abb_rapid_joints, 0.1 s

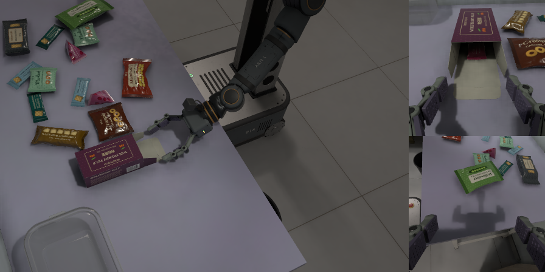R joints 6 42 77 94 -78 84, 498 -312 159, 27 74 -61, 96 -24 13, 106. L joints 4 28 51 -46 19 -110, 569 461 22, 91 -1 -42, -1 -100 0, 85. Torso joints 791. Camera 854 1053 1049, -33 -46 -83, -88 46 10
T_ROB_R: MoveAbsJ [5.5,41.7,77.2,93.8,-78.5,84.0], vmax, fine, tool0;
T_ROB_R: g_MoveTo 106.0;
T_ROB_L: MoveAbsJ [3.7,28.1,51.0,-46.2,19.1,-110.3], vmax, fine, tool0;
T_ROB_L: g_MoveTo 84.9;
Set_torso [790.9];

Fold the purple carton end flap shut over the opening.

T_ROB_L: MoveAbsJ [3.9,27.7,49.3,-42.2,20.1,-115.2], vmax, fine, tool0;
T_ROB_L: g_MoveTo 71.9;
